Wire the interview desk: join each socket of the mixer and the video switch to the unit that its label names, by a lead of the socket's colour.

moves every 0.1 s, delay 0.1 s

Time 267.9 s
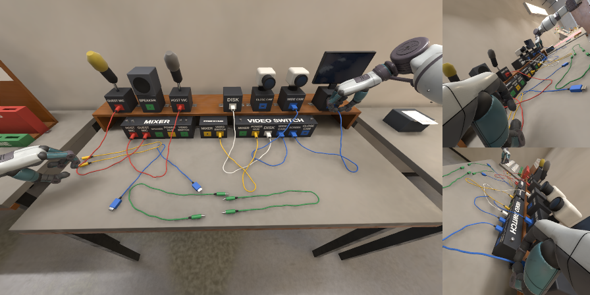C545 R630587396499599511401498516000t524546633i528566636m509554587e652536281 L373604325539587531433550446009t524463633i526421636m508446593e330539190 E500545

R500501490
R500501485e511497485
R500501485
R501500489
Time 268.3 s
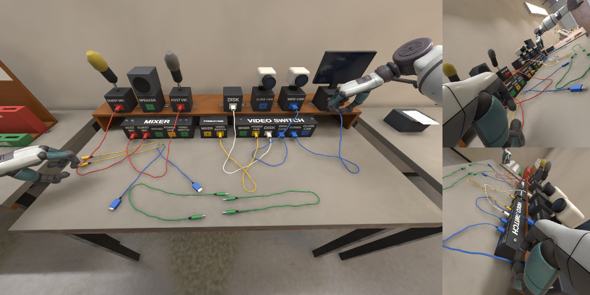C545 R630587392499599511401498516000t524547633i528566636m509554587e654536277 L373604324539587531433550446009t524463633i526421636m508446593e330539190 E500545

R500500495
hold
R500501500499500500500
hold
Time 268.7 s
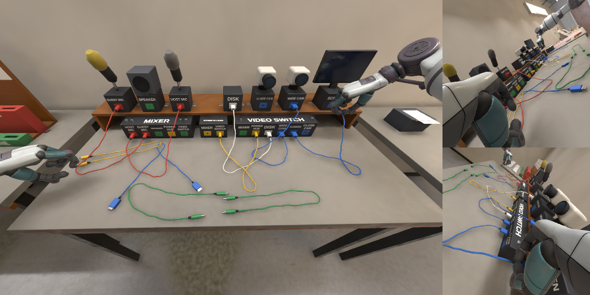C545 R630587389499599511401498516000t524547633i528566636m509554587e656535274 L373603324539587531433550446009t524463633i526421636m508446593e330538189 E500545

hold
hold
R499500506
R499500511
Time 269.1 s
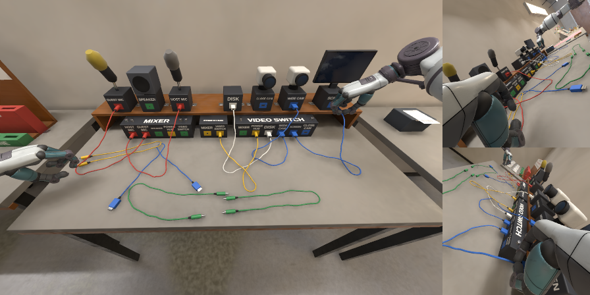C545 R631587389499599510401498516000t524547633i528566636m509554587e656535274 L373603324539587531433550446009t524463633i526421636m508446593e330538190 E500545

R498500513
R499500511
R499498510
R500498508
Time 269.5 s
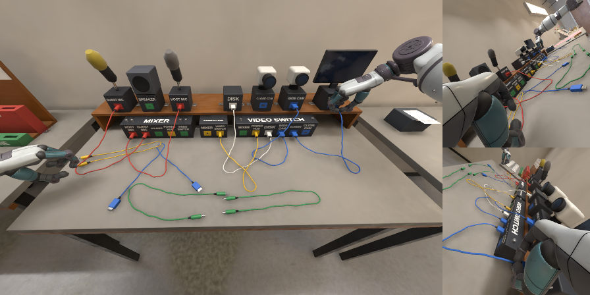C545 R630587394499600510401498516000t524547633i528566636m509554587e653535278 L373603324539587531433550446009t524463633i526421636m508446593e330538189 E500545

R500498505
hold
hold
hold
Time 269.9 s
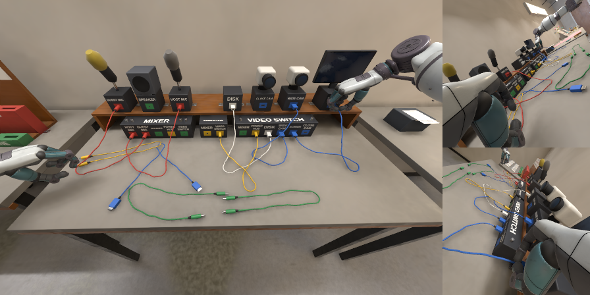C545 R630586395499600510401498516000t524547633i528566636m509554587e652535281 L373603324539587531433550446009t524463633i526421636m508446593e330539190 E500545

R500500496
R500500490
R501501485
R501501484
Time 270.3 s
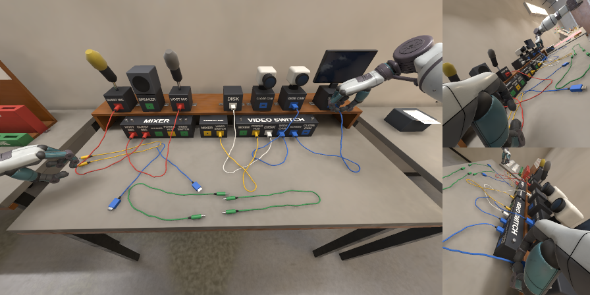C545 R630586393499599510401498516000t524547633i528566636m509554587e653535278 L373603324539587531433550446009t524463633i526421636m508446593e330538189 E500545

R501501489e507498488
R500501495
hold
hold
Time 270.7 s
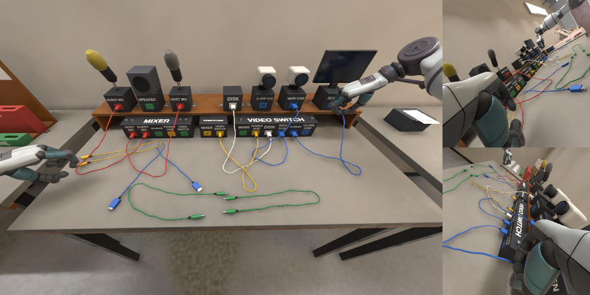C545 R630587389499599510401498516000t524547633i528566636m509554587e656535274 L373603324539587531433550446009t524463633i526421636m508446593e330538190 E500545

R500500500
hold
hold
R500500506500500501500
R500500511500500502500
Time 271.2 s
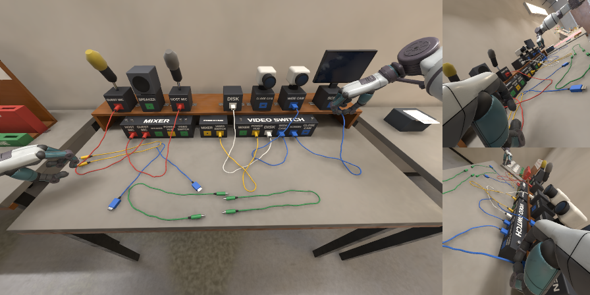C545 R630587389499599510401498516000t524547633i528566636m509554587e656535274 L373603324539587531433550446009t524463633i526421636m508446593e330538189 E500545

R499500513500500502500
R500500511
R500498509
R500498507501500500500
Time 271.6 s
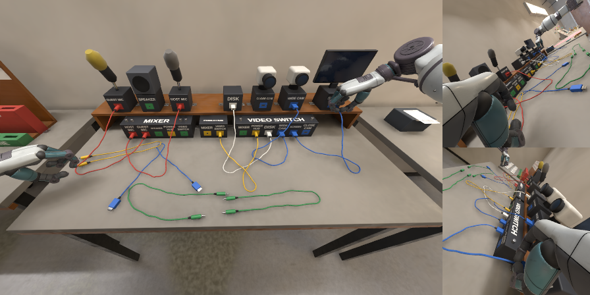C545 R630587394497599510401495516000t524547633i528566636m509554587e653535278 L373603324539587531433550446009t524463633i526421636m508446593e330538189 E500545

R500498505
hold
hold
hold
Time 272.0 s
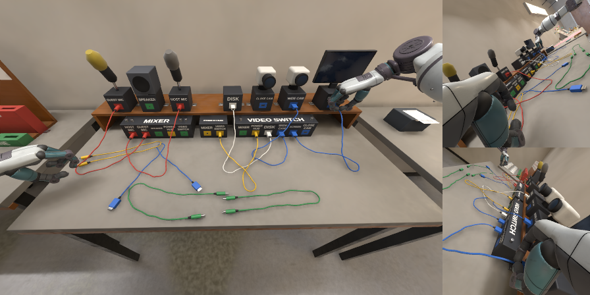C545 R630586395497599511401495516000t524547633i528566636m509554587e652535280 L373603324539587531433550446009t524463633i526421636m508446593e330539190 E500545

hold
hold
R500500504501500501500
R500500508502500501500
R501500511m500500501
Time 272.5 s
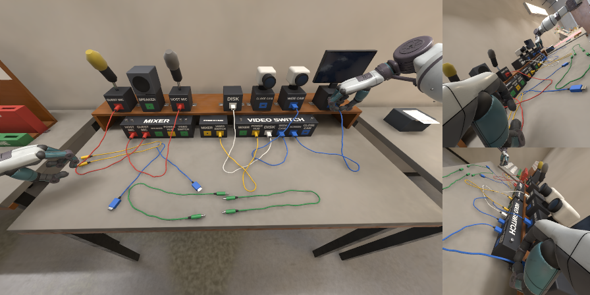C545 R630586396497599511401495516000t524547633i528566636m509554587e652536280 L373603324539587531433550446009t524463633i526421636m508446593e330539190 E500545

R501500514
R501500515
R501500514t499505499i500496498
R500501512
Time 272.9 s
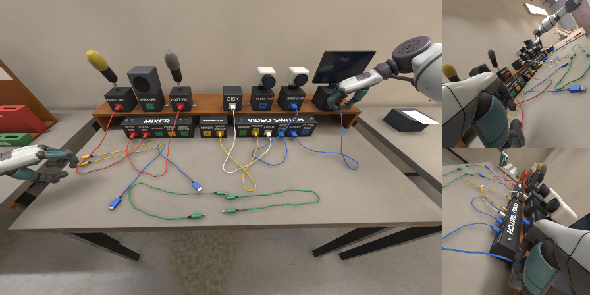C545 R630585398496599513401494515000t525546633i528566636m509554588e650536283 L373603325539587531433550446009t524463633i526421636m508446593e330539190 E500545

R499502513i500495497m500500499
R500504513t500506498i501494497
R502505513e493497510
R505502512500501501500t499505498i500495497m500500499
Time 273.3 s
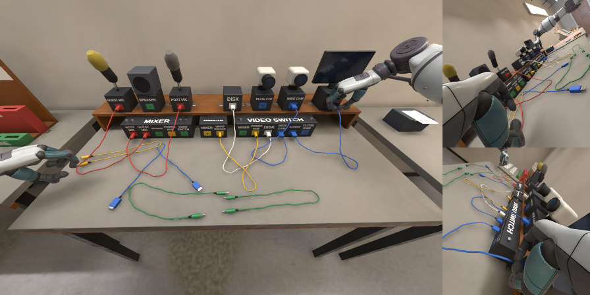C545 R630586399496599513401494515000t526547633i528566636m509554587e650537284 L373603325539587531433550446009t524463633i526421636m508446593e330539191 E500545

R505500512t498503499i499496498
R503500512
R501499513t499504498i500495497m500500501
hold
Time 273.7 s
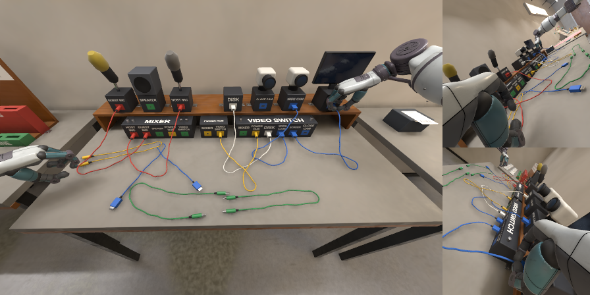C545 R631587399495599513401494515000t526547633i528567636m509555586e650537284 L373604325539586531433550446009t524463633i526421636m508446593e331539191 E500545

hold
hold
R501499506 L516498502499507502500t501501500i500499500
R500499500i501495497 L533494502498515503500t501502500i500498500
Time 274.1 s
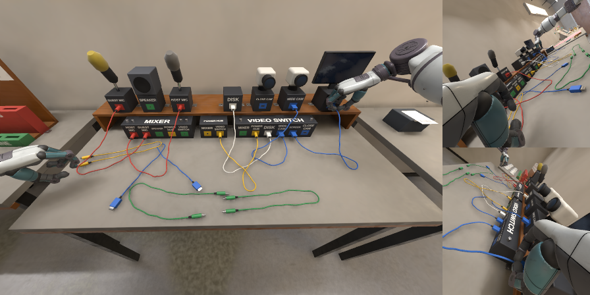C545 R630587399496599513401494514000t526547633i528567636m509555587e650536284 L373604325539587531432550446009t524463633i526421636m508446593e330539191 E500545

R499500500t499502499i500499498m500500501 L549490502497523505500t500502500
R499499499t499496500i499506499m500500504 L554488500496526506500
R499492491t499491501i498511499m500500505 L557487498497528507500
R500484481t499500501i499503500m500500505 L557487498497528507500
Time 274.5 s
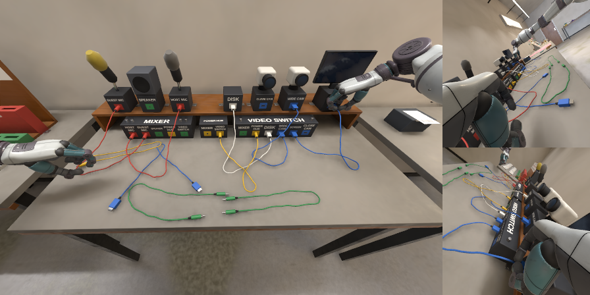C545 R630586397495599513401493516000t525545633i527569635m509554590e651536281 L392599323540590516416543468011t524465633i526419636m508446593e329538201 E500545

R501479468499502502500t500499500i500503500e521493467 L559487497498529507500
R501479459499505505500t500498500i500503500e526495456 L559487497499529507500
R501481451500508509500t500494500i499506500e531498441 L560489497500529507500
R500485445500510512500e531503433 L560492497500529507500e512497568
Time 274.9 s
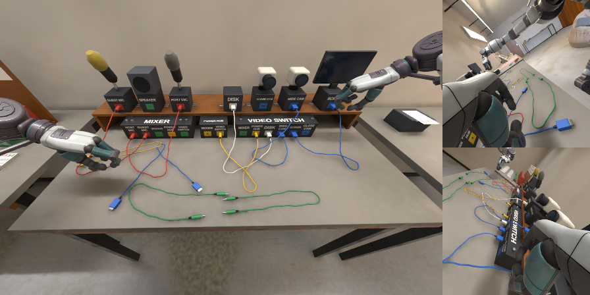C545 R630580386494599513402491519001t524543633i527574635m509554593e659534269 L412595322535594501406535499012t524465633i526419636m508446593e329538223 E500545

R500493441500512514500t500497500e529506426 L560497497501529507500
R499498442501512515500 L560496498502529507500
R500514443501512514500 L560503496502529507500
R500524446501511513500 L560505497503529506500e535496575
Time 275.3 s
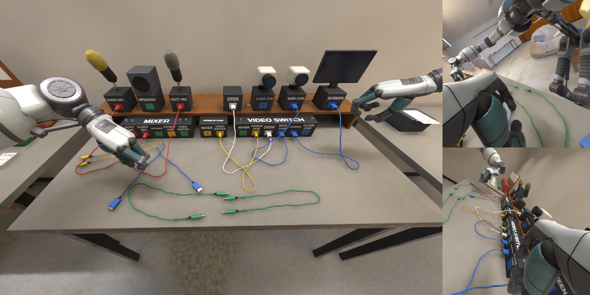C545 R629576362478596517410473535009t524538633i526579635m509554593e670535241 L439593320522597490412524542012t524465633i526419636m508446593e336536251 E500545

R500534450502510512500 L560508497504529505500e539495572
R499539454502510511500 L559510497505528505500e544495569
R499543456503509511500 L558513496505528505500e549498566
R500542458503509510500 L558514496505528505500e555498564
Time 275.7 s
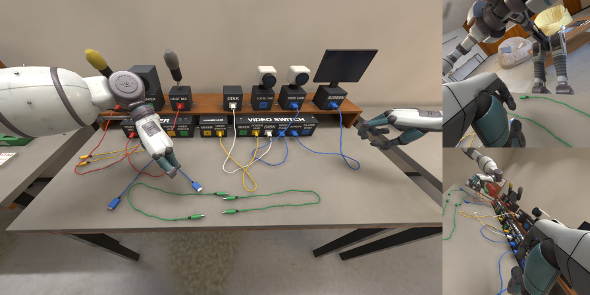C545 R628588342467592523421460546009t524537633i526579635m509554593e674537214 L462596319510599489434515574012t524465633i526419636m508446593e351534280 E500545

R500538464502508508500 L558516496506528504500e561500561
R500530473502506506500 L557516496506527503500e564500555
R500517485 L555516496506527502500e563501548
L550517497506524501500e561502540
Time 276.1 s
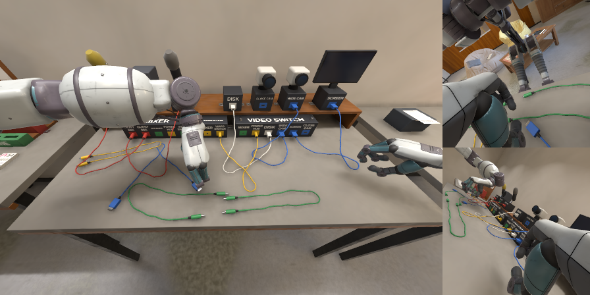C545 R627603330461587530430450552009t524537633i526579635m509554593e673537198 L484603317501600494467506594012t524465633i526419636m508446593e374535305 E500545

L534523497505517501500e543508526
L517524499503508500500e522510512
L504518499
hold
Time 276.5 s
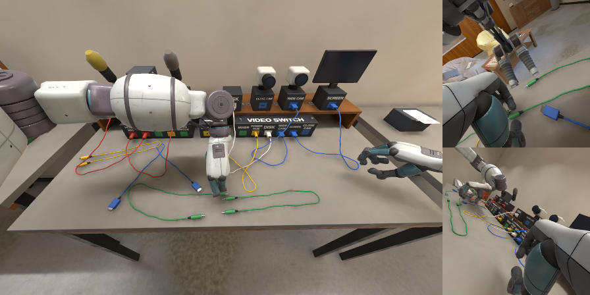C545 R627603329460587530430450552009t524537633i526579635m509554593e673536196 L496611317499600500487500599012t524465633i526419636m508446593e393537317 E500545

hold
hold
hold
L499505493
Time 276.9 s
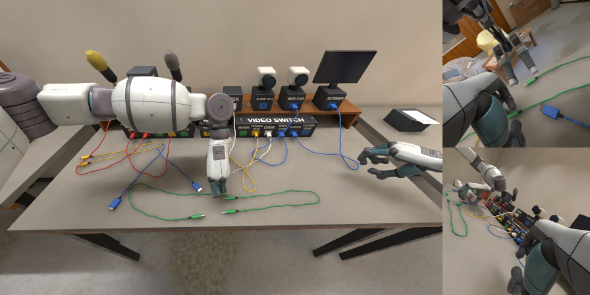C545 R627603329460587530430450552009t524537633i526579635m509554593e673536197 L497613317500600500487500599012t524465633i526419636m508446593e393538317 E500545

L498511486
L498515484
L499516488
L500516493e500506500
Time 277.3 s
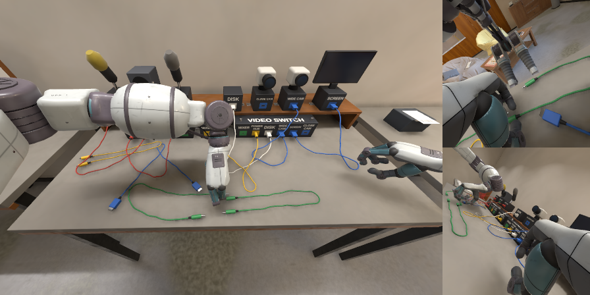C545 R628603329460587530430450552009t524537633i526579635m509554593e674536197 L496617312500600500487500599012t524465633i526419636m508446593e392540316 E500545

R500501500 L500514497
L500508500
hold
Lt500498500i499501501
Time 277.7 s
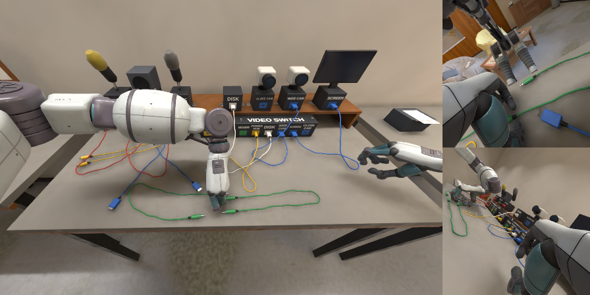C545 R627603329460587530430450552009t524537633i526579635m509554593e673536197 L496620311500600500487500599011t524465633i526419634m508446593e392542316 E500545

Lt500495500i500504501
hold
Li500504501
Li500504501
